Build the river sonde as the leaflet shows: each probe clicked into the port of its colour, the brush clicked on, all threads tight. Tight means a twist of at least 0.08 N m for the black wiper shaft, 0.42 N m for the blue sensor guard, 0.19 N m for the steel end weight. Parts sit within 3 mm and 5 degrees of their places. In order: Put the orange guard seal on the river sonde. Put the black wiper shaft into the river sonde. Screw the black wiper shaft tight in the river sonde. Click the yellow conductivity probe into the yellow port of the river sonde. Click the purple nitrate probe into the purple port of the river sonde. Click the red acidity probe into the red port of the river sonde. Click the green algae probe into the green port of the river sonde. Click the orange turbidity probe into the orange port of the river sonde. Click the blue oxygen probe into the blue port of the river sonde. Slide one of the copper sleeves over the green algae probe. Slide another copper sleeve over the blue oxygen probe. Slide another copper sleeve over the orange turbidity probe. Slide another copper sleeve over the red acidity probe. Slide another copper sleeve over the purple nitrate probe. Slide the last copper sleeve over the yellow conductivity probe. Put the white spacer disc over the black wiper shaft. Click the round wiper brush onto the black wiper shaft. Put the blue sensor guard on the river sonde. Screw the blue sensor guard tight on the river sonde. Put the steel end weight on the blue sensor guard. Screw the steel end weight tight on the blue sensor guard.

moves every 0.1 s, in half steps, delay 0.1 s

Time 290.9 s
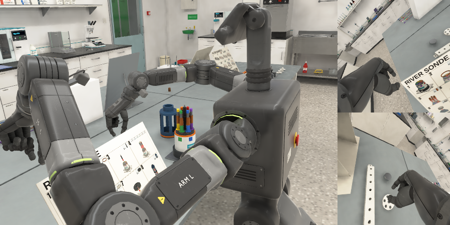C520 R450615502500600500409500459010t515529625i515564625m506544574r490540566l479539559e542566548 L429576386500600500585500448009t515470624i515435625m506457574r490460566l478461560e486570319

R485532520500540500500
R486532518500540500500e488492488
R486532518502540501500e486496487
R486530518501540503500e482500486
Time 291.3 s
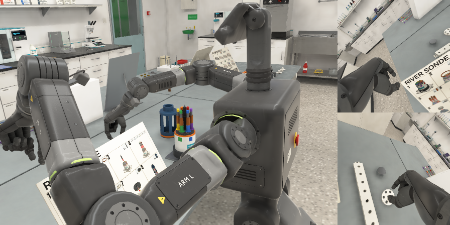C520 R447622506501600499401501486010t515529625i515564625m506544574r490540566l479539559e540565546 L429576386500600500585500448009t515470624i515435625m506457574r490460566l478461560e486570319

R486536518500540500500
R485530520500540500500
R485534520500540500500
R485532520500540500500
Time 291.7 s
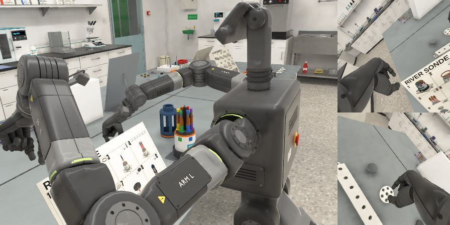C520 R443629510500600500401500515010t515529625i515564625m506544574r490540566l479539559e536567543 L429576386500600500585500448009t515470624i515435625m506457574r490460566l478461560e486570319

R486532518500540500500
R486532518502540501500
R486534518502540501500
R488534517500540500500
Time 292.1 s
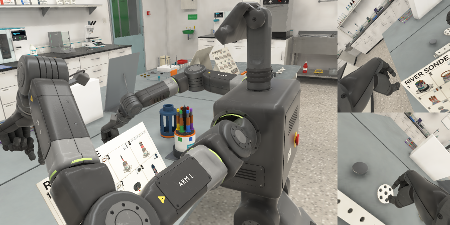C520 R439636514500600500410500543010t515529625i515564625m506544574r490540566l479539559e531571539 L429576386500600500585500448009t515470624i515435625m506457574r490460566l478461560e486570319

R489536515499536502500e472516469
R491538511502528501500e476520470
R494540508502516501500e482524477
R500540504
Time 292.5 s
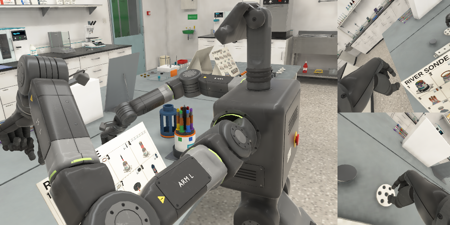C520 R437644517500600500423500564010t515529625i515564625m506544574r490540566l479539559e526575533 L429576386500600500585500448009t515470624i515435625m506457574r490460566l478461560e486570319

R502524505
hold
hold
hold
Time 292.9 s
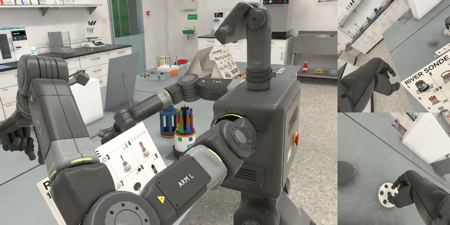C520 R436650517500600500425500566010t515529625i515564625m506544574r490540566l479539559e525578531 L429576386500600500585500448009t515470624i515435625m506457574r490460566l478461560e486570319

hold
hold
R501496498
hold
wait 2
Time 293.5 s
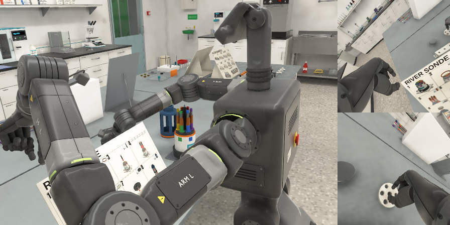C520 R436650517500600500425500566010t515529625i515564625m506544574r490540566l479539559e525578531 L429576386500600500585500448009t515470624i515435625m506457574r490460566l478461560e486570319

Rt500499500i500502501m500500501
Rt500490501i500512502m499501511r500499505l500499501
Rt500476502i502525502m498509532r499502527l501497514
Rt500466500i502533499m498538547r496528550l499508537
Rt500468497i504528497m498559538r496561548l495541546
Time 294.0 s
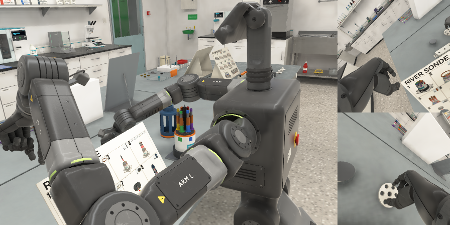C520 R436650517500600500425500566036t515514627i516583628m505547597r490538584l480536568e525578531 L429576386500600500585500448009t515470624i515435625m506457574r490460566l478461560e486570319

Ri505517496m500552517r498559527l491566527
Rm501527502r501534507l492555505
Rm500510499r501514498l498527494
Rr500508498l500508496
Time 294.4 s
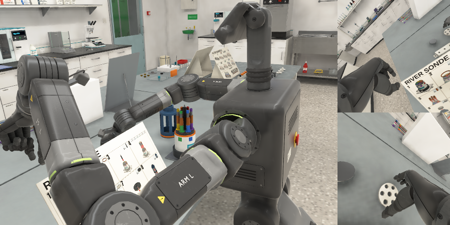C520 R436650517500600500425500566096t515488623i521602625m504604625r487600623l471599605e525578531 L429576386500600500585500448009t515470624i515435625m506457574r490460566l478461560e486570319

Rm500502500
Ri500504499l500502499
Rr500501500
Re497492497
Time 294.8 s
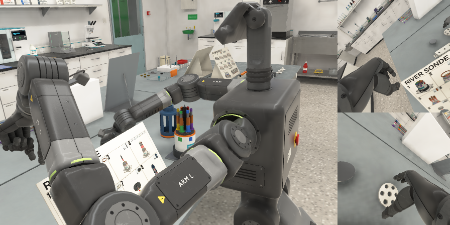C520 R436650517500600500425500566096t515488623i521604625m504606625r487606621l471604602e525578531 L429576386500600500585500448009t515470624i515435625m506457574r490460566l478461560e486570319

Re492476492
Re488464486
R503498499e487462484
Re488462482
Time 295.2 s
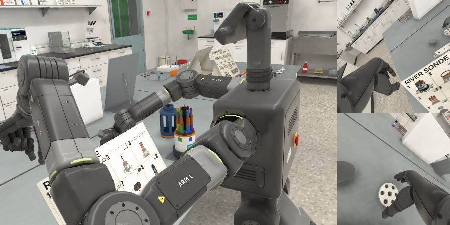C520 R436650517500600500425500566096t515488623i521606624m504606625r487607621l471604602e524574530 L429576386500600500585500448009t515470624i515435625m506457574r490460566l478461560e486570319

hold
hold
hold
hold
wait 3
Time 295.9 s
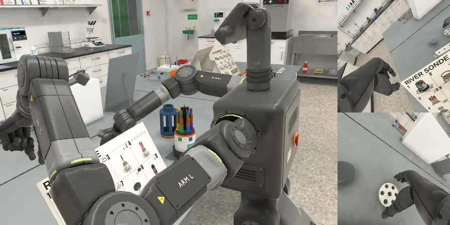C520 R436650517500600500425500566096t515488623i521606624m504606625r487607621l471604602e523569528 L429576386500600500585500448009t515470624i515435625m506457574r490460566l478461560e486570319

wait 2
R503508503t500504501i500496501m500497500r500496500l501498501
R505520504m500496500l501497502
R506524502e499528502
R504520502l500499501e499530502
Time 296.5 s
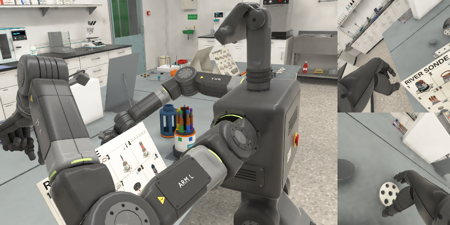C520 R436653517500600500425500566096t515491624i521602625m504603625r487603621l472603603e523571528 L429576386500600500585500448009t515470624i515435625m506457574r490460566l478461560e486570319

R502512501
R502504501
hold
hold
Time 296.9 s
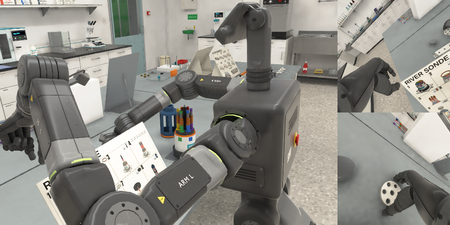C520 R436655517500600500425499566096t515492624i521602625m504602625r487603621l472602604e523575528 L429576386500600500585500448009t515470624i515435625m506457574r490460566l478461560e486570319

hold
Rt500507500i500493500m500494500r500494500l500496502
Rt500513500i500488500m500489500r500488500l500491504
Rt500513500i500488500m500488500r500487500l500491504
Rt500505500i500495500m500489500r500494500l500493503
Rt500501500i500501500m500494500r500496500l500496502
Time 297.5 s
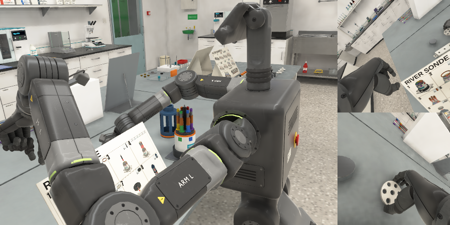C520 R436655517500600501425499566077t515502624i521592625m504595625r487592621l472594607e523575528 L429576386500600500585500448009t515470624i515435625m506457574r490460566l478461560e486570319

Rt500504500i500499500m500500501r500497500l501496501
Rt500510501i500496501m500500501r500496500
Rt500514501i500493501m500498501l500499500
Rt501515500i500492500m500497500
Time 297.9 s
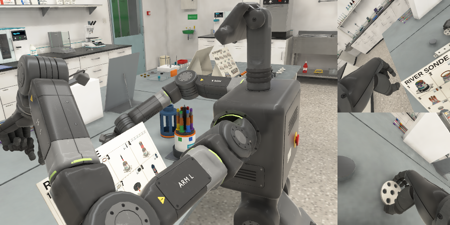C520 R436655517500600500425499566075t515502624i521592625m504592625r487587621l473586610e523575528 L429576386500600500585500448009t515470624i515435625m506457574r490460566l478461560e486570319

Rm500496500
Ri499492500
hold
Rt500513500
R502492501
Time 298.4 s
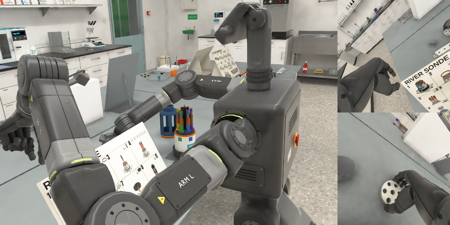C520 R436655517500600500425499566073t515504624i521592625m504593625r487586621l473585610e523575528 L429576386500600500585500448009t515470624i515435625m506457574r490460566l478461560e486570319

R502478501
R501464503
R502460501
R503468499
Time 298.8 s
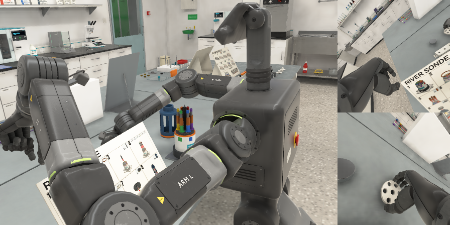C520 R436652517500600500425500566073t515504624i521592625m504593625r487586621l473585610e523573529 L429576386500600500585500448009t515470624i515435625m506457574r490460566l478461560e486570319

R503482499
hold
hold
R512488503500498500500
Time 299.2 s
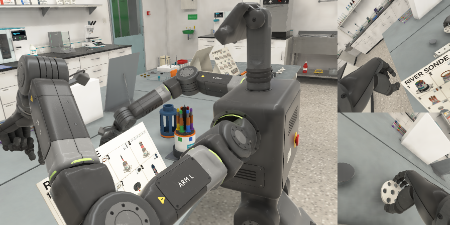C520 R436648517500600500425500566073t515504624i521592625m504593625r487586621l473585610e524571530 L429576386500600500585500448009t515470624i515435625m506457574r490460566l478461560e486570319

R524478506500494500500
R542460509500488500500e535458536
R558446512500482500500
R573434513500480500500
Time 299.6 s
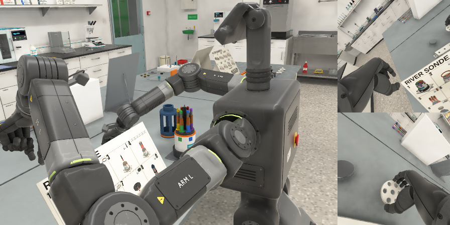C520 R441644518500600500422500562073t515504624i521592625m504593625r487586621l473585610e528566534 L429576386500600500585500448009t515470624i515435625m506457574r490460566l478461560e486570319

R581430515498476499500
R583426516498474499500
R583426516500474500500e588448548
R585424514500474500500
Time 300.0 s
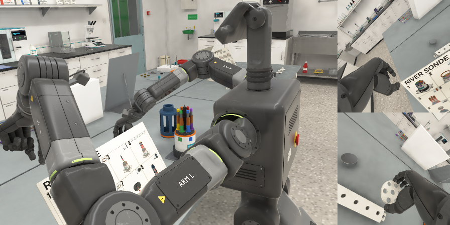C520 R456631521500600500413500549073t515504624i521592625m504593625r487586621l473585610e543556546 L429576386500600500585500448009t515470624i515435625m506457574r490460566l478461560e486570319

R583426514499476497500
R584424516499476497500
R583426516501474498500
R583426516500474500500e602482521
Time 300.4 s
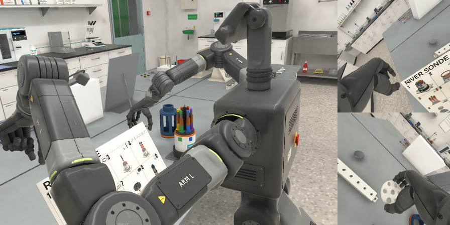C520 R473615524500600500406500533073t515504624i521592625m504593625r487586621l473585610e563548555 L429576386500600500585500448009t515470624i515435625m506457574r490460566l478461560e486570319

R583426516498474499500e604486516
R583424516499474497500
R582426517501474498500
R582428517500476500500
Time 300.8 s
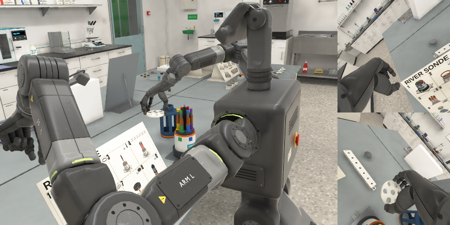C520 R492598527500600500401500513073t515504624i521592625m504593625r487586621l473585610e590546559 L429576386500600500585500448009t515470624i515435625m506457574r490460566l478461560e486570319

R584434516498476499500
R584448516499476497500
R582470517499478497500
R570494514499480497500
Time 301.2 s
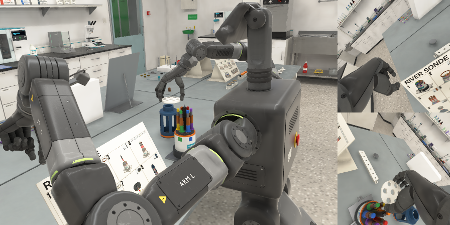C520 R507587530499600500400499498073t515504624i521592625m504593625r487586621l473586610e604550559 L429576386500600500585500448009t515470624i515435625m506457574r490460566l478461560e486570319

R560510512501484498500
R537524509501490498500
R519532506
R506524502
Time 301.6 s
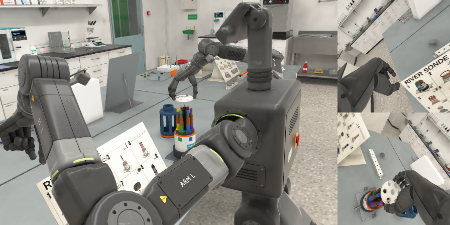C520 R519589532500600500401500487073t515504624i521592625m504593625r487586621l473586610e615559559 L429576386500600500585500448009t515470624i515435625m506457574r490460566l478461560e486570319

hold
hold
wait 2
R499500502
hold
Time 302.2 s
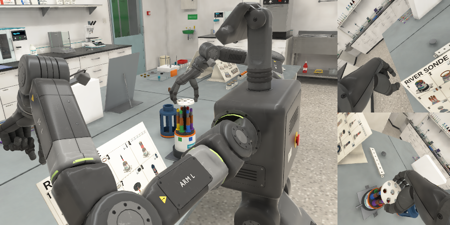C520 R520592532500600500401500487073t515504624i521592625m504593625r487586621l473586610e616560559 L429576386500600500585500448009t515470624i515435625m506457574r490460566l478461560e486570319

R497502501
R497500501
hold
hold
R501510503499504502500
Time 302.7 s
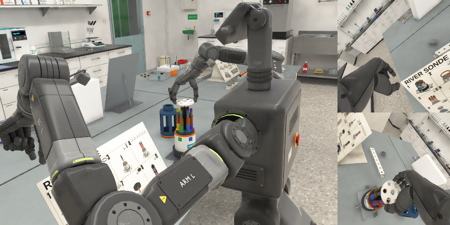C520 R519592532500600500401500487073t515504624i521592625m504593625r487586621l473586610e616560559 L429576386500600500585500448009t515470624i515435625m506457574r490460566l478461560e486570319

R501522503499508502500
R501530503
R499528502t499513500i500491501m501495500
R499524502
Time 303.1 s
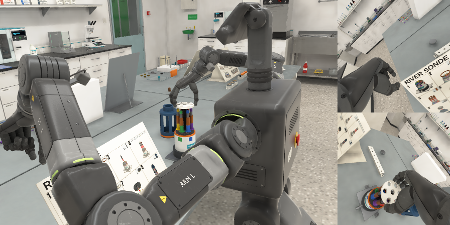C520 R519597532500600500400500490073t515504624i521592625m504593625r487586621l473587610e617562559 L429576386500600500585500448009t515470624i515435625m506457574r490460566l478461560e486570319

R500518500
R500510500
hold
hold
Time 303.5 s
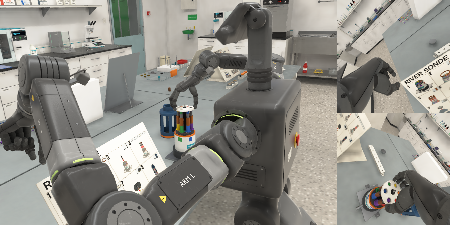C520 R519600532499600500400499490073t513504624i522592625m504593625r487586621l473587610e617563559 L429576386500600500585500448009t515470624i515435625m506457574r490460566l478461560e486570319

Rt502513500i499491500
R502502501
R502514501
R500524500500498500500
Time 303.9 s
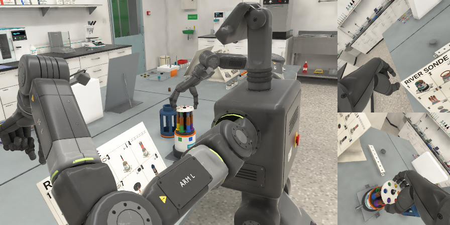C520 R519600532499600500400499490073t514504624i521592625m504593625r487586621l473587610e617563559 L429576386500600500585500448009t515470624i515435625m506457574r490460566l478461560e486570319

R500528500500496500500e501500498
R502524501500494500500
R502514501
R502506501
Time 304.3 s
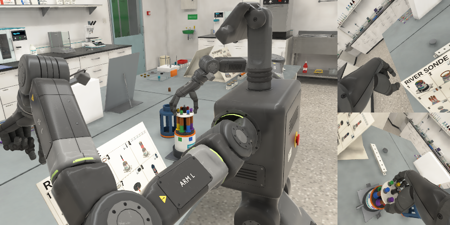C520 R519606532499600500401499487073t514504624i521592625m504593625r487586621l473587610e618564559 L429576386500600500585500448009t515470624i515435625m506457574r490460566l478461560e486570319

hold
R500500500
Rt502513500
hold
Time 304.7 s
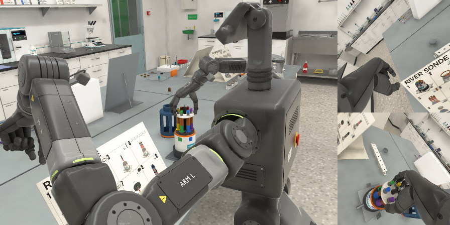C520 R519606532499600500401499487073t514504624i521592625m504593625r487586621l473587610e618564559 L429576386500600500585500448009t515470624i515435625m506457574r490460566l478461560e486570319

Rt502510501i499493501m500496500r500499500l500502499
Rt500503500i500498500m500499500l500501500
Rt499500500i500501500m500501500r500501500
Rt499499500i500501500r500502500
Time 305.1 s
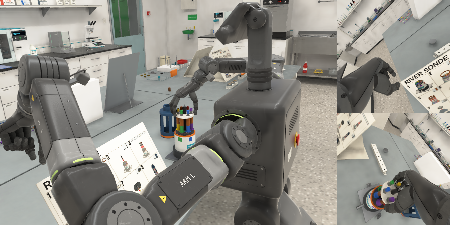C520 R519606532499600500401499487075t514503624i521593625m504593625r487586621l473587610e618564559 L429576386500600500585500448009t515470624i515435625m506457574r490460566l478461560e486570319

Rt500498500i500502500m500502500r500503500l500502499
Rt500498500i500502500m500503500r500503500l500503499
Rt500493500i500505500m500506500r500507500l500507497
Rt501491500i500506500m500507500r500512500l500509496
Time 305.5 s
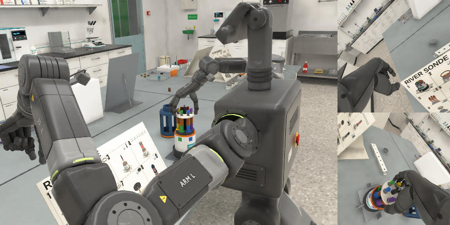C520 R519606532500600500401500487080t514501624i521595625m504596625r487589621l473590609e618564559 L429576386500600500585500448009t515470624i515435625m506457574r490460566l478461560e486570319

Rt501493500m500504500l499509496
Rm500501500l500504499
R499496502m500499500l500501500
R499478502l500501500
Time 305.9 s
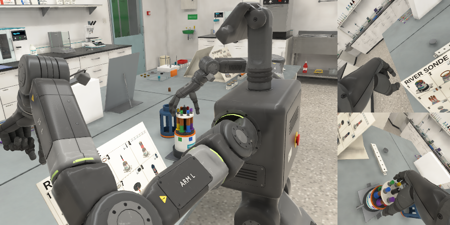C520 R519606532500600500401500487094t515493624i521601625m504601625r487600621l472599605e618564559 L429576386500600500585500448009t515470624i515435625m506457574r490460566l478461560e486570319

R499456502l500502499
R499434502
R497426503
R481438514501502498500
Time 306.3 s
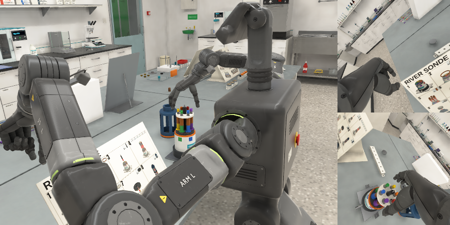C520 R519596532499600500401499487093t515493624i521601625m504601625r487600621l472600605e617562559 L429576386500600500585500448009t515470624i515435625m506457574r490460566l478461560e486570319

R462462527499504497500
R439488546498508499500e452466506
R423508559500510500500e443468506
R419526563502512501500e439476506
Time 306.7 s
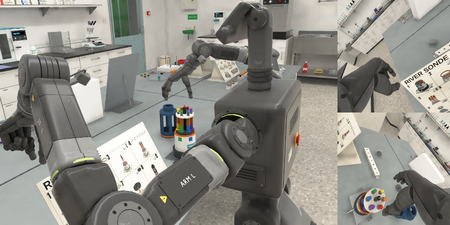C520 R510590539500600499400500491093t515493624i521601625m504601625r487600621l472600605e610556560 L429576386500600500585500448009t515470624i515435625m506457574r490460566l478461560e486570319

R420542561500512500500e436490508
R428558556499512502500e443498506
R432572554501510503500
R435576551502510501500
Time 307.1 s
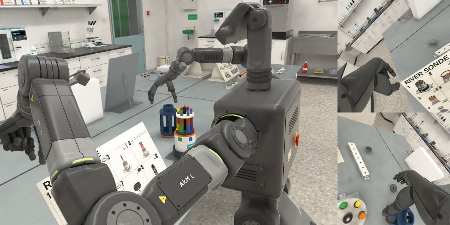C520 R494599551501600499400501499093t515493624i521601625m504601625r487600621l472600605e597553561 L429576386500600500585500448009t515470624i515435625m506457574r490460566l478461560e486570319

R436578549502512501500
R436578549501512503500
R438580550501512503500
R438578548502512501500e428524495
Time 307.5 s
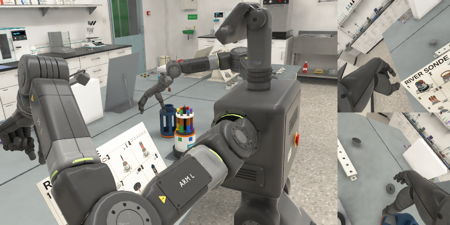C520 R480615561500600499400500507093t515493624i521601625m504601625r487600621l472600605e584556562 L429576386500600500585500448009t515470624i515435625m506457574r490460566l478461560e486570319

R438578548502512501500e426526490
R438578550501510503500e425538488
R438580548501510503500
R447576543502510501500
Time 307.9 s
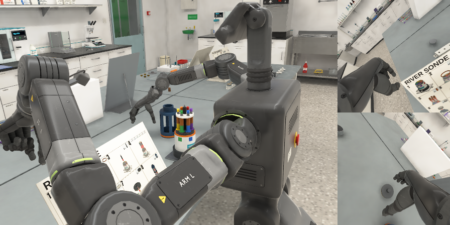C520 R467631571500600499401500514093t515493624i521601625m504601625r487600621l472600605e568563560 L429576386500600500585500448009t515470624i515435625m506457574r490460566l478461560e486570319

R457576534502508501500
R476562520
R492546509501502503500
R501524503
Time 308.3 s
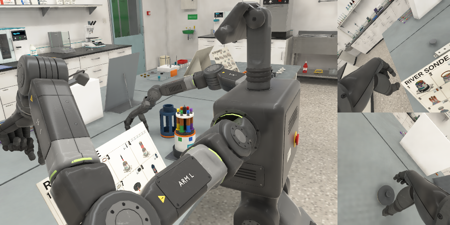C520 R459645576500600500402500519093t515493624i521601625m504601625r487600621l472600605e556573556 L428576386500600500585500448009t515470624i515435625m506457574r490460566l478461560e486570319

R504510502
hold
hold
hold
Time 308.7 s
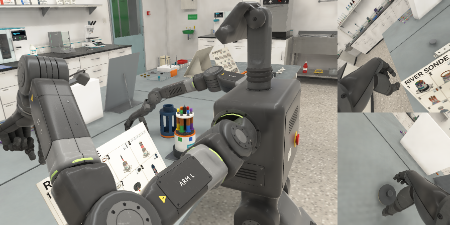C520 R459648577500600500402500519093t515493624i521601625m504601625r487600621l472600605e555576556 L429576386500600500585500448009t515470624i515435625m506457574r490460566l478461560e486570319

hold
hold
hold
R504496500
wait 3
R502514501t500503501i500497501m500499500r500498500l500499500
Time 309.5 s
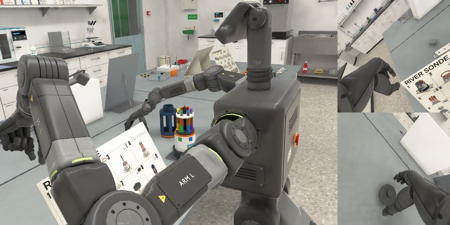C520 R459648577500600500402500519093t515493624i521601625m504601625r487600621l472600605e556575556 L429576386500600500585500448009t515470624i515435625m506457574r490460566l478461560e486570319

R502528501t500510502i500494501m500497500
R503536499t500503501i500497501m500499500
R502528501500500500500t500510501i500495501m500498500e491510496
R502516501t501517501i499491501m500495500
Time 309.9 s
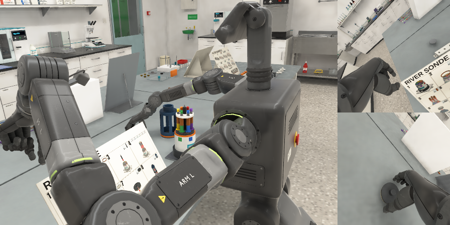C520 R460654577500600500402500519085t515498626i521597626m504599625r487599621l473595607e555578556 L429576386500600500585500448009t515470624i515435625m506457574r490460566l478461560e486570319

Rt501520501i499490501
Rt501513500m500496500
Rt500482497i500509498m500503500
Rt500478496i501510498m500504500
